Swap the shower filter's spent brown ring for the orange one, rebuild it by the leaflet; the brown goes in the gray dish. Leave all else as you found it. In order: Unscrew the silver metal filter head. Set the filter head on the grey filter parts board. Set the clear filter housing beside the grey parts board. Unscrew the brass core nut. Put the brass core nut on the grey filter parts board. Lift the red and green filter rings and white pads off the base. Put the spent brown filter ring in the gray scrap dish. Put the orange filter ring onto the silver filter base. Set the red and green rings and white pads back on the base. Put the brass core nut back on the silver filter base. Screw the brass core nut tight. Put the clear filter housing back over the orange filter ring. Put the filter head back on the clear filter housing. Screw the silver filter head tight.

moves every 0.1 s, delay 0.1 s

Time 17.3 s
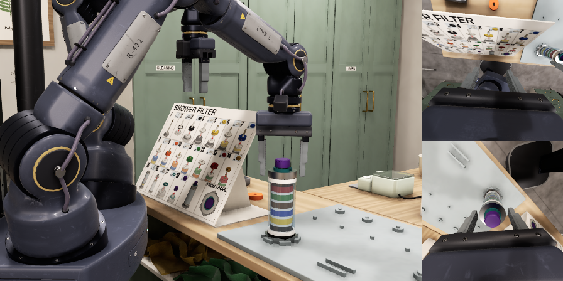C508 R539553490500600500405500533070e484462443 L491513548500600500558500419062e414458559

R499499499500535499500
hold
hold
hold
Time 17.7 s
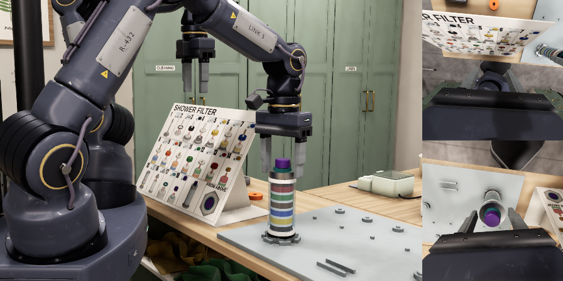C508 R539553490500600500427500568070e481461448 L491513548500600500558500419062e414457559

hold
R499499499500500500460
R499499499500500500460
R499500499500500500460
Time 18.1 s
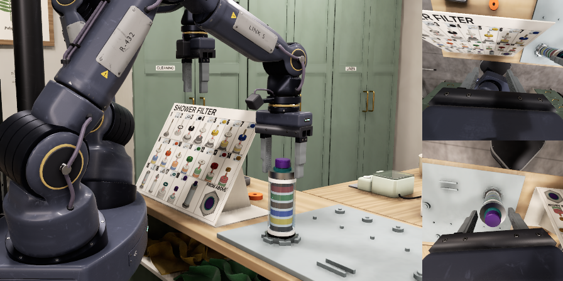C508 R539553490500600499427500568066e481461448 L491513548500600500558500419062e414457559

R499500499500500500460
R499500499500500500490
R499500499501500500490
R499500499501496500490e498500503
R499500499500476500500e498500503
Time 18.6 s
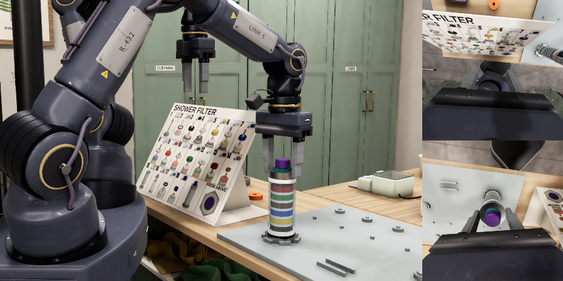C508 R539553490500600500427500568058e481461448 L491513548500600500558500419062e414457559

R499500499500454500500
R499500498500444500500
R499500499500441500500
R498500499500440500500
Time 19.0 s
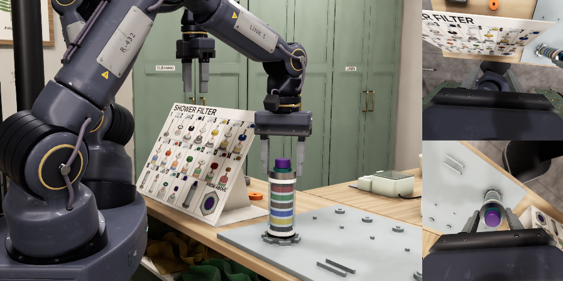C508 R539553490500600500400500509058e483462444 L491513548500600500558500419062e414457559

R498500499500440500500
R498500499500442500500
R498500499500441501500
R498500499500441501500
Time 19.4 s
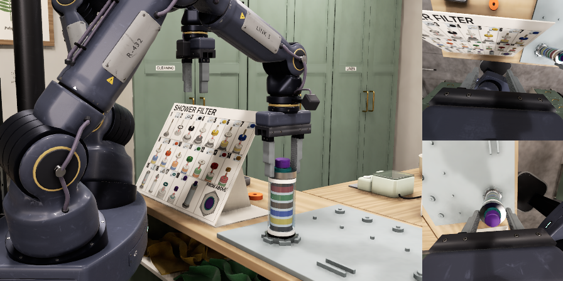C508 R539553490501600500429500429058e488463439 L491513548500600500558500419062e414458559

R498500498500442501500
R498500498500442500500
R498500498500441500500
R498500498500440500500
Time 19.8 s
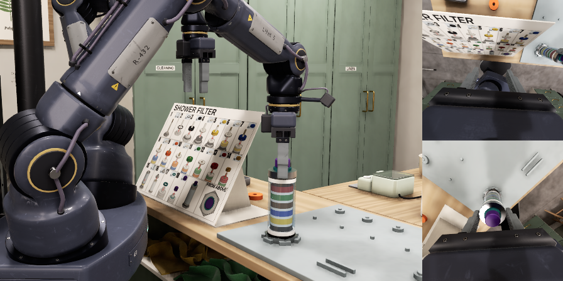C508 R539553490501600500508500400058e492465433 L491513548500600500558500419062e414458559

R498500498499441501500
R498500498499441500500
R498500498500441500500e513511488
R499500498500441500500
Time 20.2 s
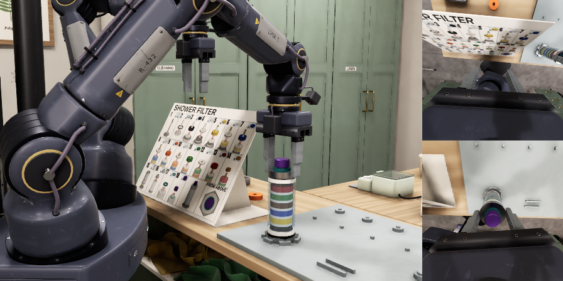C508 R539553490501600500582500442058e497468428 L491513548500600500558500419062e414458559

R499500499500441500500
R499500499500442500500
R498500499500440500500
R498500498500441500500
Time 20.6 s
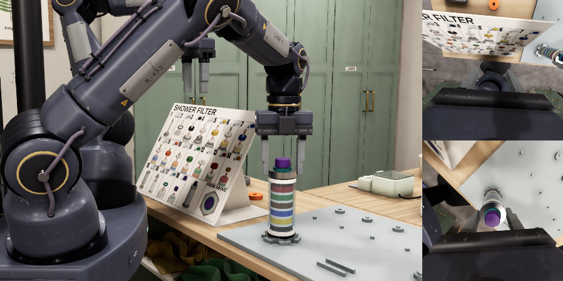C508 R539553490500600500597500526058e501473424 L491513548500600500558500419062e414458559

R498500498500442500500
R499500499500442500500
R499500499500441501500e512515492
R499500499500442501500
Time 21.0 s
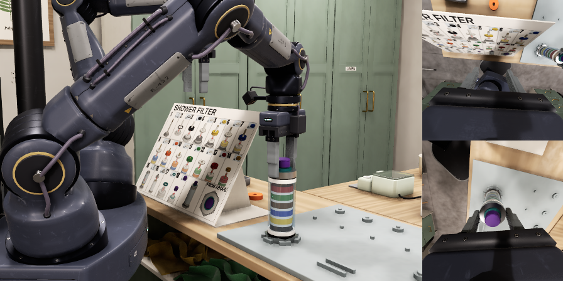C508 R539552490501600500544500590058e505477421 L491513548500600500558500419062e414458559

R498500498500440500500
R498500498500441500500e510514492
R499500499500440500500e513519492
R499500499500441500500
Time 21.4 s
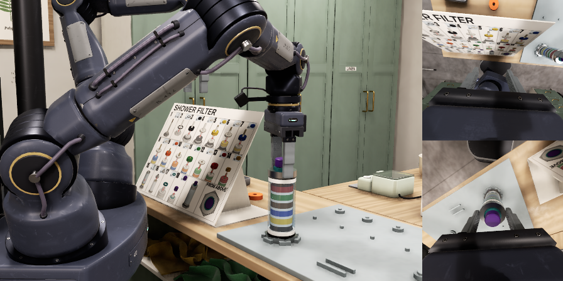C508 R539552490500600500459500591058e509484418 L491513548500600500558500419062e414457559

R499500499500445500514
R498500499500465500511
hold
hold
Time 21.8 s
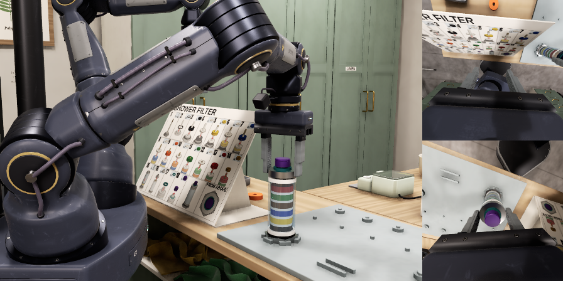C508 R539552490501600500413501549058e511487417 L491513548500600500558500419062e413457559

hold
hold
R499499499500504500500
R499499499500524500500
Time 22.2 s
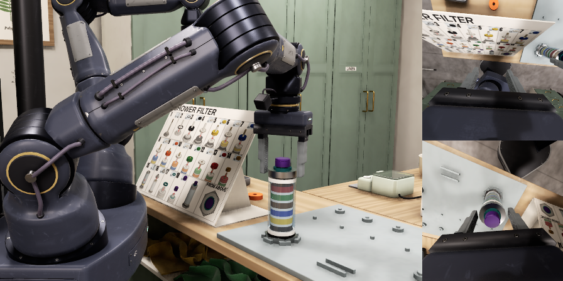C508 R539553490500600500413500549069e511487417 L491513548500600500558500419062e414457559

R499499500500546500500e496493502
R499499499500558500500
R499499499500559500500
R499499499500559500500
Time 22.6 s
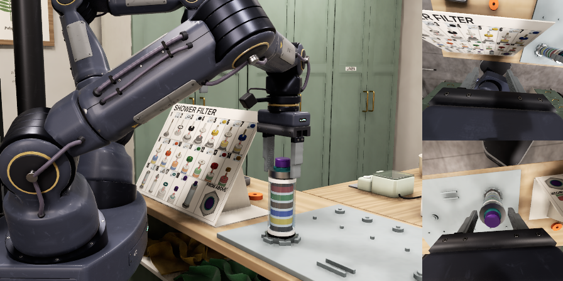C508 R539553490500600500462500592069e509483418 L491513548500600500558500419062e414457559

R499499499500559499500
R499499499500558499500e492490505
R499499499500560500500
R499499499500559500500
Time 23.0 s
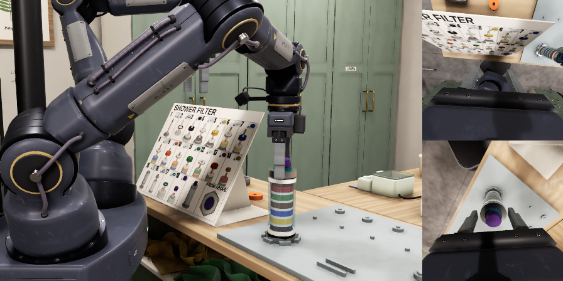C508 R538553490500600500546500589069e505478421 L491513548500600500558500419062e414458559

R500499499500560500500
R499499500500560500500
R499499500500559500500
R499499499500560500500
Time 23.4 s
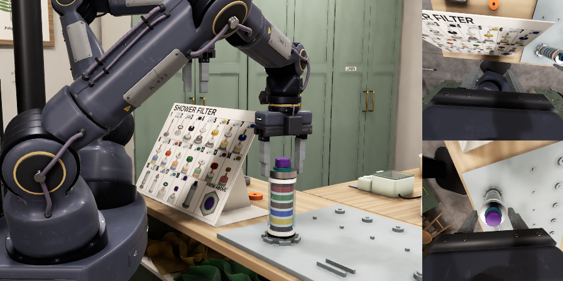C508 R539553490500600500598500522069e501472425 L491513548500600500558500419062e414458559

R499500499500560500500e492491507
R499499499500559500500
R499499499500559500500
R499499499500559500500
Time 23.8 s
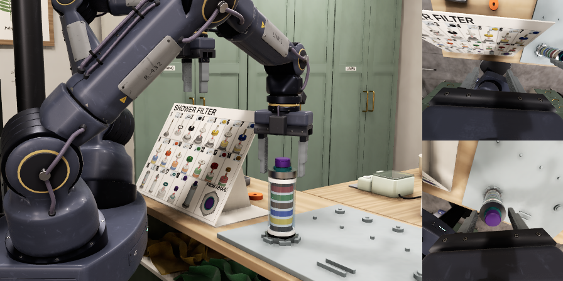C508 R539553490500600500579500439069e497468429 L491513548500600500558500419062e414457559

R499499499500560500500
R499499499500560500500
R499499499500558500500
R499499499500559500500e491495510
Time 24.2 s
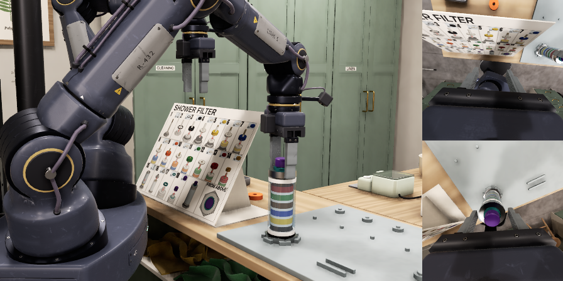C508 R539553490500600500503500400069e492465434 L491513548500600500558500419062e414457559

R499499499500559500500
R499500499500558499500
R499499499500558499500
R498499499500560500500
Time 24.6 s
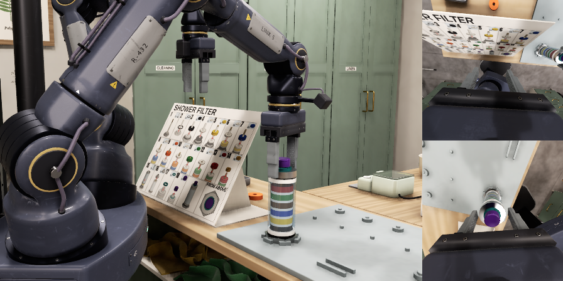C508 R539553490500600500425500433069e487463439 L491513548500600500558500419062e414457559

R499499499500559500500
R499500499500560500500
R499500499500558500500
R499499499500559500500e491498512
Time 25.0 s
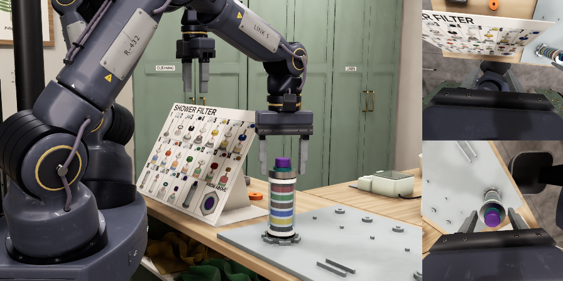C508 R539553490500600500401500515069e483461446 L491513548500600500558500419062e414457559

R499499499500555500500e488499518
R499499499500536499500
R499499500500513499500
hold
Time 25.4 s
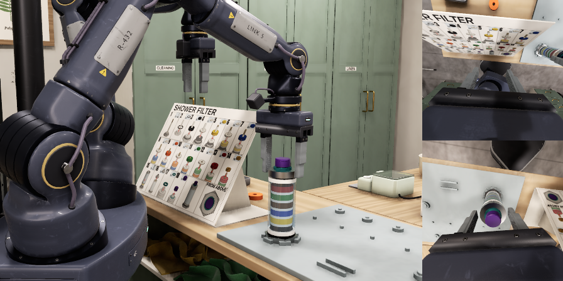C508 R539552490500600500429500571069e479461451 L491513548500600500558500419062e414457559

hold
hold
R498499499500500500460
R498499499500500500460
R499499499500500500460
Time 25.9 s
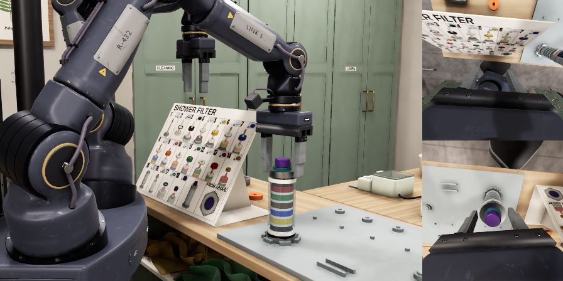C508 R539553490500600500429500571069e479461451 L491513548500600500558500419062e414457559

R499500499500500500460
R499500499500500500460
R499500499500500500490
R499500499500496500490
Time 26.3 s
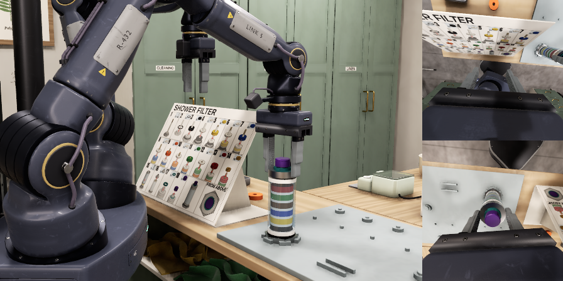C508 R539552490500600500429500571057e479461451 L491513548500600500558500419062e414457559

R499500499500476500490
R499500499500454500500
R499500499500443500500
R499500499500441500500
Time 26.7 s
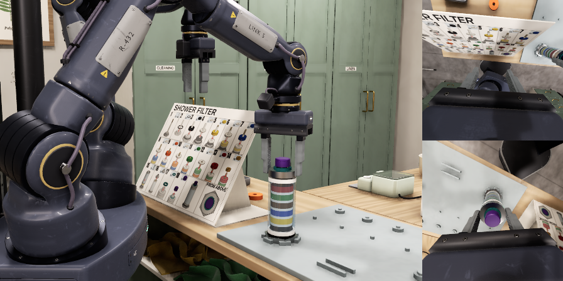C508 R539552490500600499403500522057e482461446 L491513548500600500558500419062e414457559

R499500499500441500500
R498500499500441500500
R498500499500441500500
R498500499500441500500
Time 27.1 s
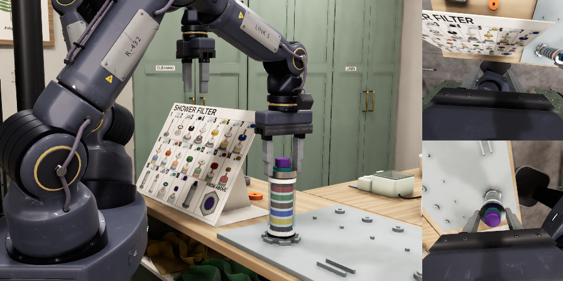C508 R539552490500600500420500441057e486462441 L491513548500600500558500419062e414457559

R498500499500441500500
R498500499500440500500
R498500498500440501500
R498500498500440501500
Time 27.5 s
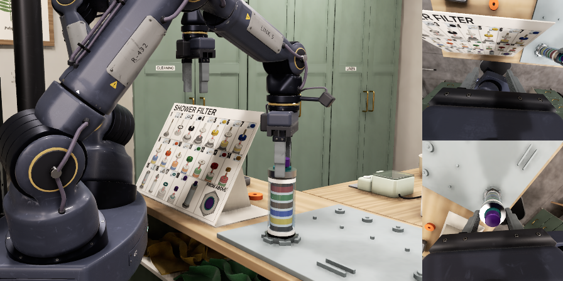C508 R539552490501600500493500400057e491464435 L491513548500600500558500419062e414457559

R498500498500441500500
R498500498500442500500
R498500498500441500500
R498500498499442501500e513511488
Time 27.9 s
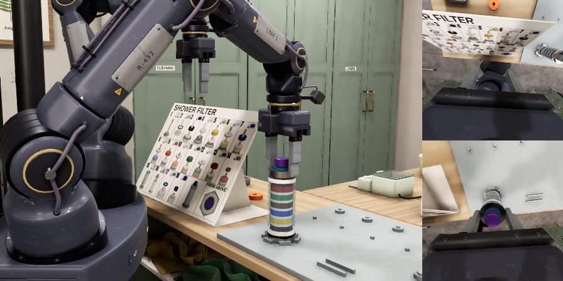C508 R539552490501600500571500430057e495467430 L491513548500600500558500419062e414457559

R498500498499441501500
R498500498499441500500
R498500498500442500500
R498500498500442501500
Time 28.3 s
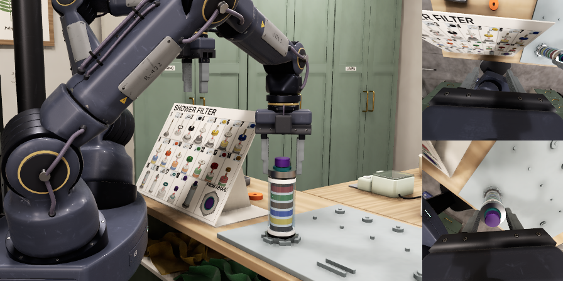C508 R539552490501600500600499509057e499471425 L491513548500600500558500419062e414458559

R499500498499441501500
R499500498499442500500
R498500498500441500500
R498500498500441500500
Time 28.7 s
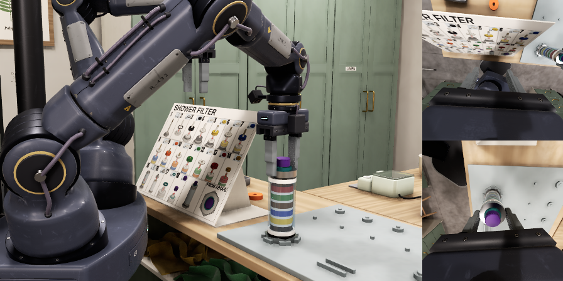C508 R539552490500600500558500581057e503475422 L491513548500600500558500419062e414458559

R499500498500441500500e512515492
R499500498500440500500
R499500498500441500500
R499500498500441500500
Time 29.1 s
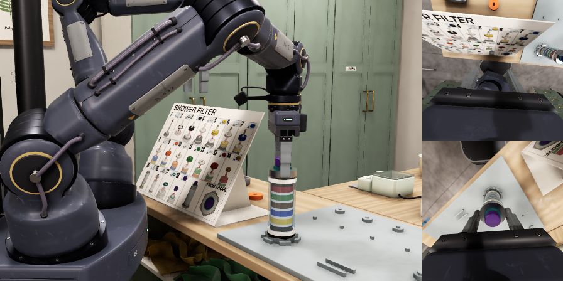C508 R539552490500600500475500597057e507481419 L491513548500600500558500419062e414458559

R499500499500441500500
R499500499500444500500
R499500499500465500500
R499500499500487500500
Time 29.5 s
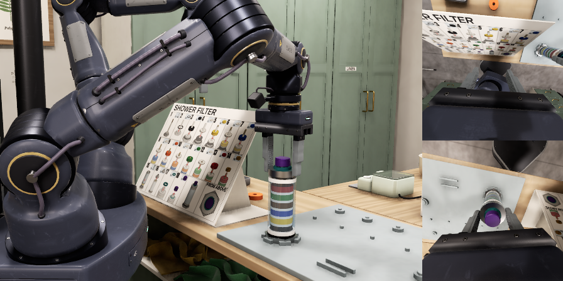C508 R539552490500600500417500556057e510485417 L491513548500600500558500419062e414458559

hold
hold
R498497499
R498492499500501500500
R498486499500507500500e498497500
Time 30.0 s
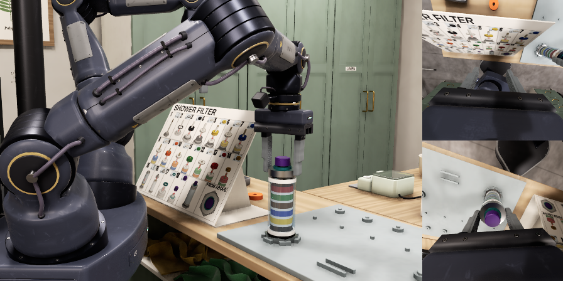C508 R539551490500600500416500555057e510484417 L491513548500600500558500419062e414458559

R499481499500514500500
R499479500500522500500
R499480500500526500500
R499488499500517500500
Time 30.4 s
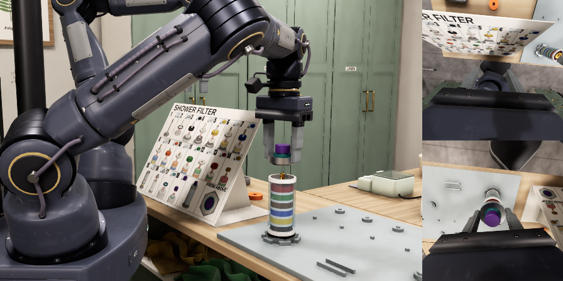C508 R539543490500600500436500577057e507480418 L491513548500600500558500419062e414458559

R499495499
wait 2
R499499499
hold
R501500497500503500500
